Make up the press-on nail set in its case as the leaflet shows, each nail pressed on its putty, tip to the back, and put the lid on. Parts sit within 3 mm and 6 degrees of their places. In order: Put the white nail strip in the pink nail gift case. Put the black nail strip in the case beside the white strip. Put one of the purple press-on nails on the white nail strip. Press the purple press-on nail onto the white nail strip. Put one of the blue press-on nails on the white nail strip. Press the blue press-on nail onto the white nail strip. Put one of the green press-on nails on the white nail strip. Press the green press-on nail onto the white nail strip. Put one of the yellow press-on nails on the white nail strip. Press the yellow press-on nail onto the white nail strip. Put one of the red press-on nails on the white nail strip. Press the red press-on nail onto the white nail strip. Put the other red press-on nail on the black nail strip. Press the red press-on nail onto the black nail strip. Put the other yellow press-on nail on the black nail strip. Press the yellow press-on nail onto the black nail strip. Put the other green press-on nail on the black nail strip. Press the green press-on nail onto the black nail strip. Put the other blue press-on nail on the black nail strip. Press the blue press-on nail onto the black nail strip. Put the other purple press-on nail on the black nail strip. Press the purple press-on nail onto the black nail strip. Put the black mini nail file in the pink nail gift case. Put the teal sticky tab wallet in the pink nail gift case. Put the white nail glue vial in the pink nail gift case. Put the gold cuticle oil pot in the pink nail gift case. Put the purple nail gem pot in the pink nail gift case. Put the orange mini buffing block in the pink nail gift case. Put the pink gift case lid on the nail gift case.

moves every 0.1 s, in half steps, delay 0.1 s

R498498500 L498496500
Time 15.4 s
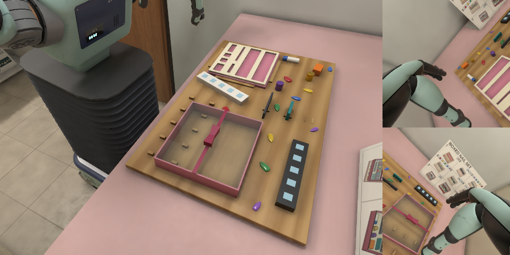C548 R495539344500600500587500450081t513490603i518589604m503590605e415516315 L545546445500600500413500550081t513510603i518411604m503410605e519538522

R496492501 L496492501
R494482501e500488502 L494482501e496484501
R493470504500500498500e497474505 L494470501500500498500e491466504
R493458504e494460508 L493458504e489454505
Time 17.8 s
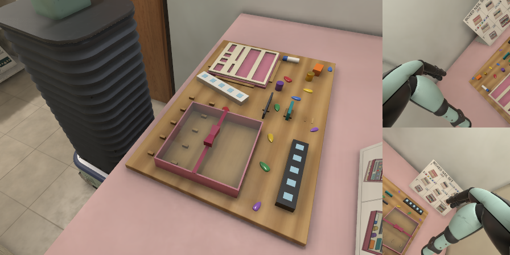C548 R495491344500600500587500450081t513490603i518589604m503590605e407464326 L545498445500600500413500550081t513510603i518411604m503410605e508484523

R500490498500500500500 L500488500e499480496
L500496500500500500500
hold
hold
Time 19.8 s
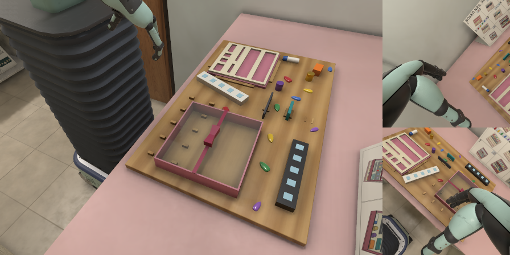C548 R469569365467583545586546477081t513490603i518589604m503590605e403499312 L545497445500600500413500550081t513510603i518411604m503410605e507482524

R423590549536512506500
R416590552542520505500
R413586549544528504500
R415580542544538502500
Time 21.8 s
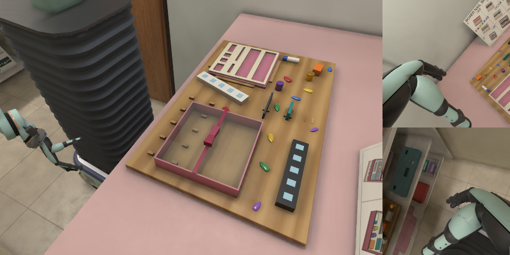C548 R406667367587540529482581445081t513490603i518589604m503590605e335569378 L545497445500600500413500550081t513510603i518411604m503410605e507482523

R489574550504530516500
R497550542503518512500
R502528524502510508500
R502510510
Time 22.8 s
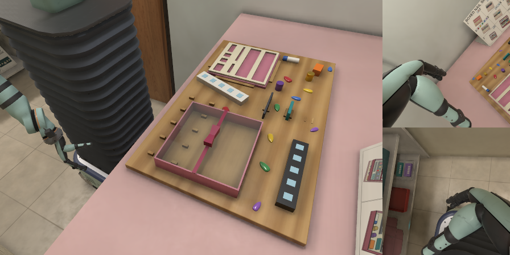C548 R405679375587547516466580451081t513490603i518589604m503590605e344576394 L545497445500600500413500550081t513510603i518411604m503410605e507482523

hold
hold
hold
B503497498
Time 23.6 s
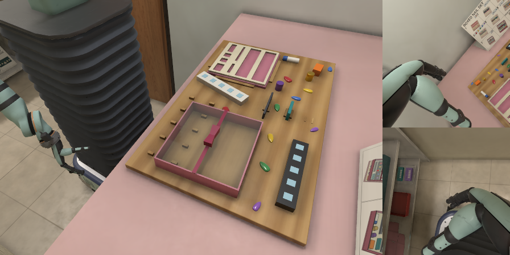C548 R404678362588547511463580452081t513490603i518589604m503590605e344575385 L547497425500600499416500554081t513510603i518411604m503410605e514482507

R501502494 B538457467
B539455466
B538456467
B534461470
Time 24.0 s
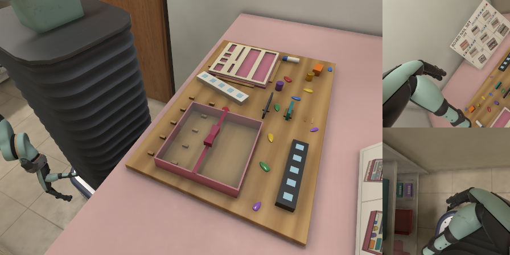C548 R400679336588547503459580457081t513490603i518589604m503590605e343575367 L550497383500600500422500563081t513510603i518411604m503410605e524482471

B528468476
B521477482
B512487490
hold
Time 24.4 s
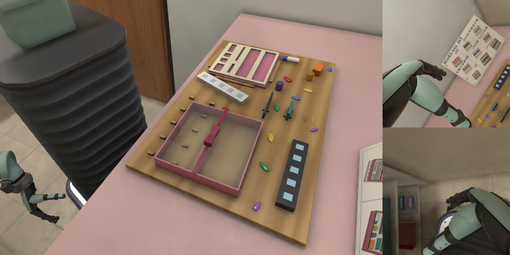C548 R398679325588547499457580459081t513490603i518589604m503590605e342575357 L549497365500600501425500566081t513510603i518411604m503410605e528482451

hold
hold
hold
hold
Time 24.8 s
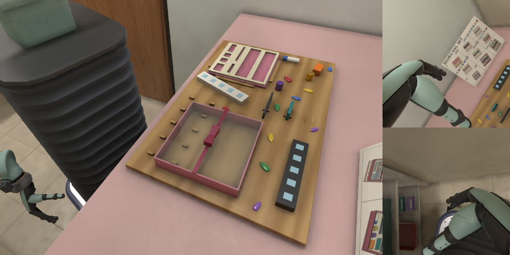C548 R398679327588547498457580458081t513490603i518589604m503590605e342575357 L549497368500600500425500566081t513510603i518411604m503410605e528482450

hold
hold
hold
hold
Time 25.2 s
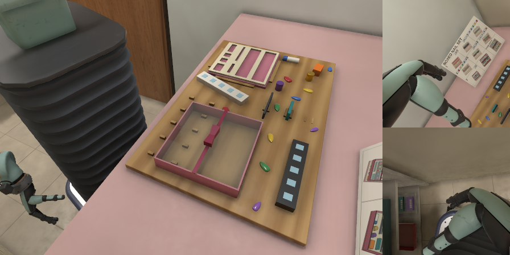C548 R398679326588547499457580458081t513490603i518589604m503590605e342575357 L549497366500600500425500566081t513510603i518411604m503410605e528482450

L492522508500512500500t500495501i500505501m500506500
L484550510500524500500t500489501i500511501m500511500
L476576514500536500500t500489501i500512501m500512500
L473594518500544500500t500488500i500511500m500512500
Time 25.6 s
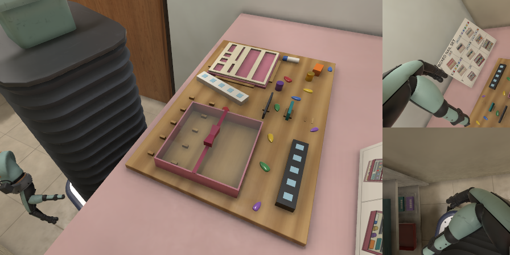C548 R398679326588547499457580458081t513490603i518589604m503590605e342575357 L545510369500600500440500580065t513500605i518423606m503422605e527487457

L470604521500550500500t500498500i500501500m500501500
L469606524500552500500t500488500i500507500m500504500
L468606522500550500500t500496500i500503500m500504500
L470604519500548502500t500496500
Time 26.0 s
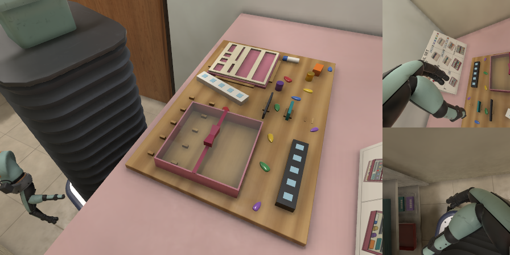C548 R398679326588547499457580458081t513490603i518589604m503590605e342575357 L540531373501600500470500595051t513491605i518429606m503426605e523493468

L472600519500548502500t500496500i500503500
L473600518500548500500t501485498i500510499m500505499
L472600519500548500500t500498500i500501500m500501500
L472600519500548500500t500505500
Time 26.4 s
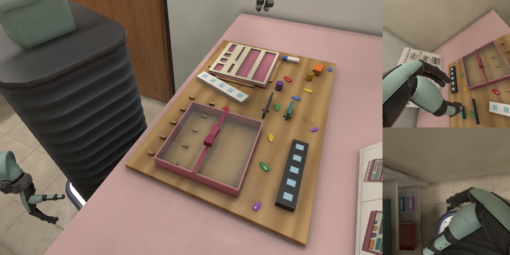C548 R398679326588547499457580458081t513490603i518589604m503590605e342575357 L534554378500600500506500600037t513483604i518435605m503431605e522500471

L470604519500550500500
L468610522500552500500
L468612522500552500500
L468610522502552500500
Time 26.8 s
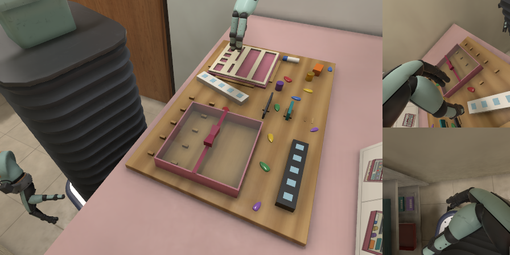C548 R398679326588547499457580458081t513490603i518589604m503590605e342575357 L526582383500600499548501588048t513491605i518430606m503430605e523515470

L472600519502548500500
L475586516500540498500e499556480
L482566510500528498500
L489544507501518498500
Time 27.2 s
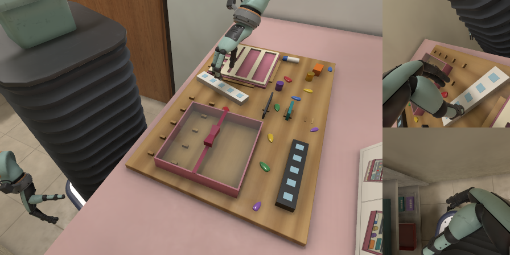C548 R398679326588547499457580458081t513490603i518589604m503590605e342576357 L522600386500600499569501572049t513491605i518430606m503430605e522528466

L495520503
hold
L498498499500500500500
hold
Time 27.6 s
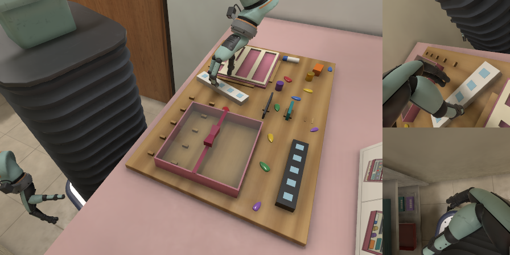C548 R398679326588547499457580458081t513490603i518589604m503590605e342575357 L521601386500600500571500571049t513491605i518430606m503430605e522530465

L500496500
L500498500
L500506500
L500514500
L500518500500498500500
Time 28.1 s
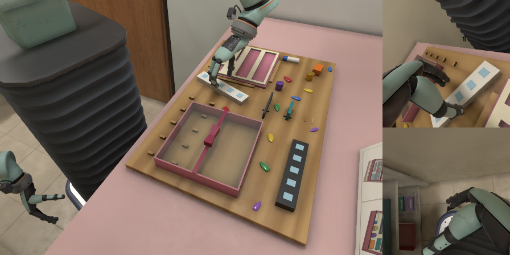C548 R398679326588547499457580458081t513490603i518589604m503590605e342576357 L522603386500600500571500571049t513491605i518430606m503430605e522531465

L500518500
L500516498
L500512498
L500508500
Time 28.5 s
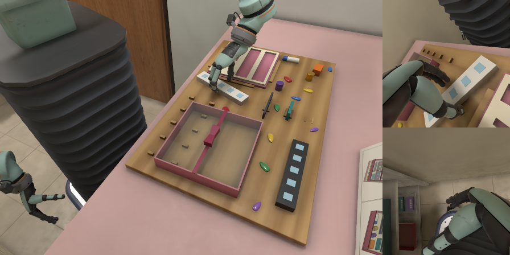C548 R398679326588547499457580458081t513490603i518589604m503590605e342576357 L522608386500600500570500571049t513491605i518430606m503430605e521534464

L498504500
hold
hold
hold
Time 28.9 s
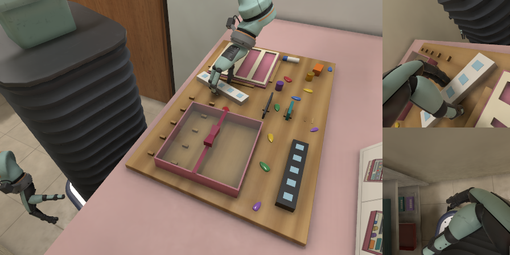C548 R398679326588547499457580458081t513490603i518589604m503590605e342576357 L522608386500600500570500571049t513491605i518430606m503430605e521535464

hold
hold
L500496498
L498494499
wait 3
Lt500495500i500504500m500505500
hold
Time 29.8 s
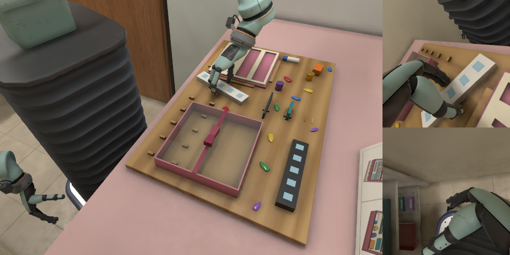C548 R398679326588547499457580458081t513490603i518589604m503590605e342576357 L522608386500600500570500571047t513491605i518431606m503431605e521534464

Lt500495500i500505500m500505500
Lt500496500i500505500m500505500
Lt500496500i500506500m500505500
Lt500496500i500506500m500505500
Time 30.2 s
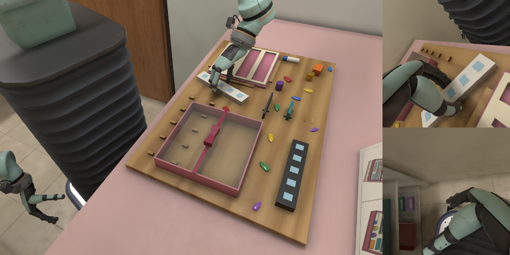C548 R398679326588547499457580458081t513490603i518589604m503590605e342576357 L522608386500600500570500571036t513485605i518437606m504437605e521534464

Lt500496500i500506500m500505500
Lt499500500i500502500m500505500
Lt500496499i500504499m500501499
Lt501487498i500508498m500502499
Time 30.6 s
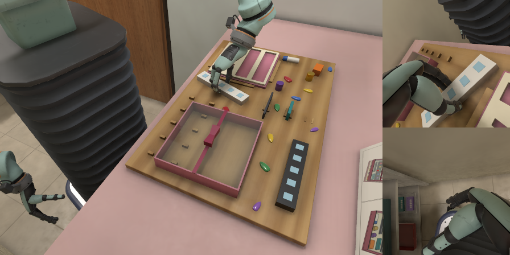C548 R398679326588547499457580458081t513490603i518589604m503590605e342576357 L522608386500600500570500571031t513485605i518441606m504441605e521534464

Lt501480495i500512497m500504498
Lt502479495i499512497m500506498
Lt502479495i499514496m500507498
Lt502480495
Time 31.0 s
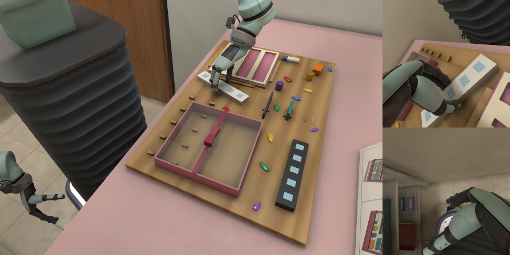C548 R398679326588547499457580458081t513490603i518589604m503590605e342576357 L522608386500600500570500571029t513482604i518441606m503441605e521534464

hold
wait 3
L500494498
L500490498
L498486500
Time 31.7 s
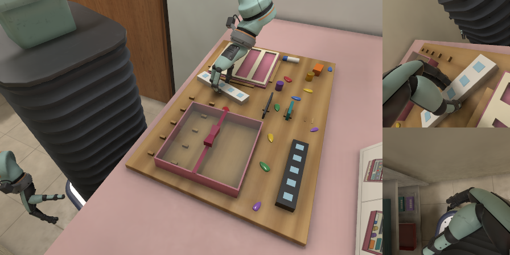C548 R398679326588547499457580458081t513490603i518589604m503590605e342576357 L522607386500600500570500571029t513483605i518442606m503441605e521534464

L498480500
L500476500
L500474498
L498474499
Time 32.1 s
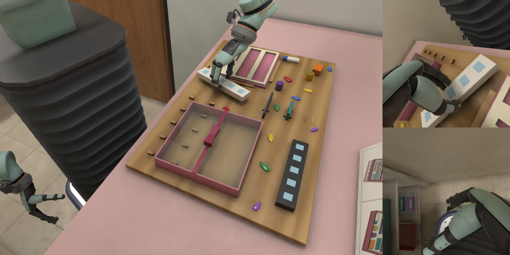C548 R398679326588547499457580458081t513490603i518589604m503590605e342576357 L522603386500600500570500571029t513483605i518442606m503441605e522531465

L498478500
L498486500
hold
hold
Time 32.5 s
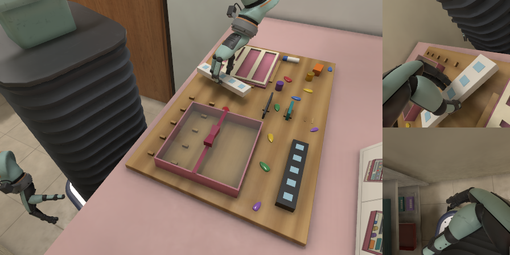C548 R398679326588547499457580458081t513490603i518589604m503590605e342576357 L522600386500600500570500571029t513483605i518442606m503441605e522530465

hold
L505498503502492500500
L510498508502482500500
L515496513500472500500
L520496516500466500500
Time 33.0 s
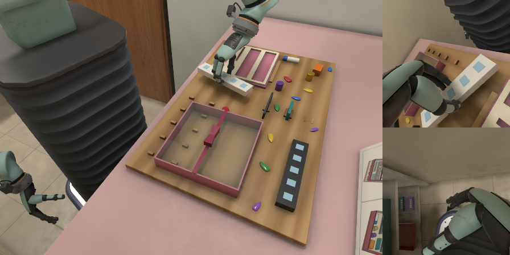C548 R398679326588547499457580458081t513490603i518589604m503590605e342576357 L524601388500600501563500577029t513483605i518442606m503441605e521528468

L524496517500462500500
L524496517500460500500
L524496517500460500500
L524498517502458500500
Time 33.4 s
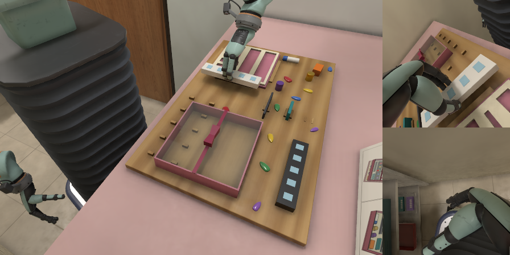C548 R398679326588547499457580458081t513490603i518589604m503590605e342576357 L529601391499600501538500592029t513483605i518442606m503441605e519524473

L524498517502458500500
L525496519500460500500
L525496519500460500500
L524496517500460500500
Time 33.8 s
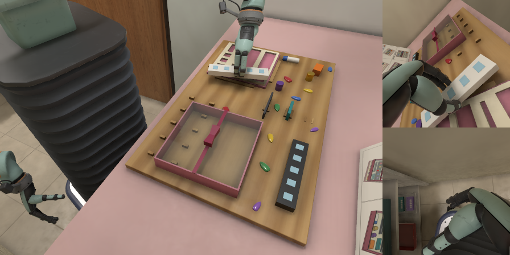C548 R398679326588547499457580458081t513490603i518589604m503590605e342576357 L535601395499600501507499600029t513483605i518442606m503441605e518519477

L524496517500460500500
L524496517502462500500
L522496513502464500500
L520496514500466500500
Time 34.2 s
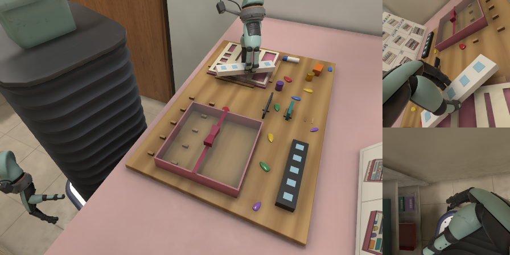C548 R398679326588547499457580458081t513490603i518589604m503590605e342576357 L541600399498600501478498598029t513483605i518442606m503441605e517516478

L522498515500464500500
L522498515500464500500
L524496517500462500500
L524496517502460500500
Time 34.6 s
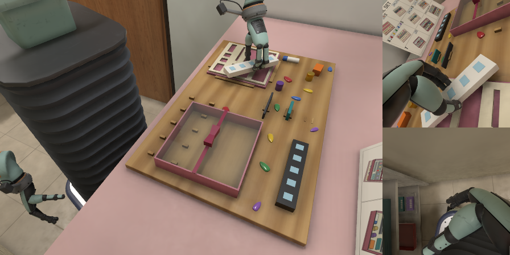C548 R398679326588547499457580458081t513490603i518589604m503590605e342576357 L546601403497600501453498588029t513483605i518442606m503441605e514517481

L524496517502458500500
L524496517500458500500
L524498517500458500500
L524498517500460500500
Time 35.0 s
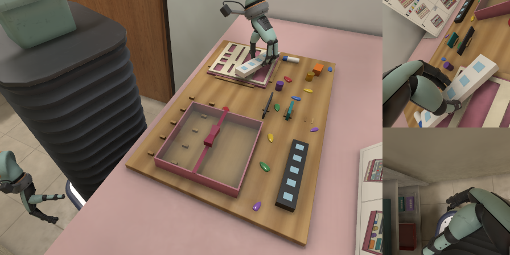C548 R398679326588547499457580458081t513490603i518589604m503590605e342576357 L552601407496600500425497566029t513483605i518442606m503441605e512521483

L522498515500464498500
L519502512500468500500
L514506509502476500500
L508508506502484500500
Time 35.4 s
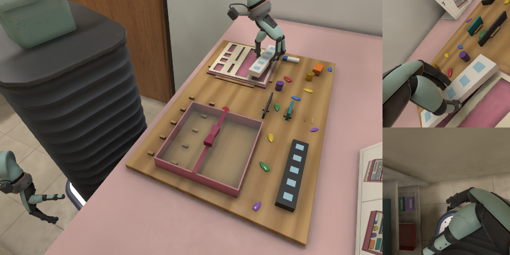C548 R398679326588547499457580458081t513490603i518589604m503590605e342576357 L557602410496600499411497546029t513483605i518442606m503441605e510526483

hold
hold
hold
hold
L500498498
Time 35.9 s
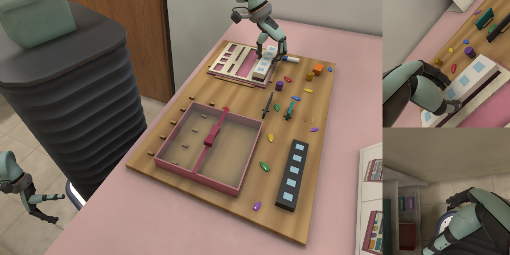C548 R398679326588547499457580458081t513490603i518589604m503590605e342576357 L557602411496600499410497544029t513483605i518442606m503441605e510527483

L498502499502498500500
L498506500
L498506500501498498500
L498506500501498498500
